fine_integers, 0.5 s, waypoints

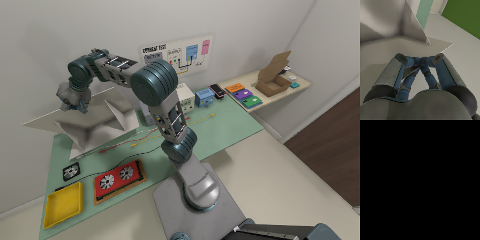R 610 381 321, 36 60 -72, 47 55 69, 2, tips 0 -10 156, 10 0 156, 0 11 157, -11 0 157. Base. Head -28 51. Camera 7 129 736, 55 -29 -78, -46 -89 0
60974,38082,32086,9010,26206,10997,185,0,-964,15576,981,0,15565,0,1121,15664,-1132,0,15658,0,0,0,-4823,8968

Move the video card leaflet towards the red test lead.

61371,36482,29844,8681,25750,13260,0,100,1552,13861,-2668,-500,12313,300,-1895,13457,1877,-600,13527,2,0,2,-4800,8967
